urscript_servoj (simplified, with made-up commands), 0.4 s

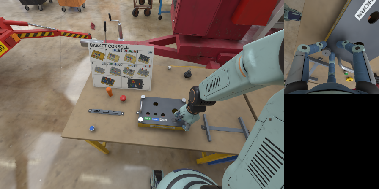R joints -3 16 138 -1 20 3, 315 19 78, 0 0 -100, 100 2 0, 31, tips 0 -23 146, 20 12 146, -20 12 146. Torso joints 310. Base. Camera 42 219 701, 57 5 -82, 10 -100 0
servoj([-0.0568, 0.2878, 2.4155, -0.0201, 0.3477, 0.0509])
rq_move(199)
set_thumb([0.000, -0.023, 0.146])
set_index([0.020, 0.012, 0.146])
set_middle([-0.020, 0.012, 0.146])
set_torso([0.310])
set_base([0.000, 0.000, 0.0000])

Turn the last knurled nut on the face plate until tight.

servoj([0.0236, 0.2506, 2.4994, 0.0147, 0.3022, -0.0606])
rq_move(201)
set_thumb([0.000, -0.024, 0.146])
set_index([0.020, 0.011, 0.147])
set_middle([-0.018, 0.012, 0.146])
